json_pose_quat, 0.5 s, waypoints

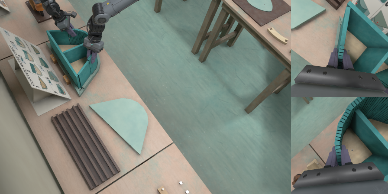R 465 33 133, -19 36 -91, 89 46 0, 16. L 585 214 133, 40 -2 -92, -4 -100 0, 16. Base. Camera 1304 717 1295, -48 -11 -87, -39 91 10
{"right": {"position": [0.465, 0.033, 0.133], "rotation": [0.180, -0.507, -0.836, -0.108], "gripper": 0.016}, "left": {"position": [0.585, 0.214, 0.133], "rotation": [0.004, 0.978, -0.019, 0.206], "gripper": 0.016}, "base": [0.000, 0.000, 0.000]}

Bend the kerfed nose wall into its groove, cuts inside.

{"right": {"position": [0.465, 0.033, 0.121], "rotation": [0.179, -0.499, -0.841, -0.106], "gripper": 0.000}, "left": {"position": [0.584, 0.214, 0.121], "rotation": [0.005, 0.979, -0.019, 0.205], "gripper": 0.000}}
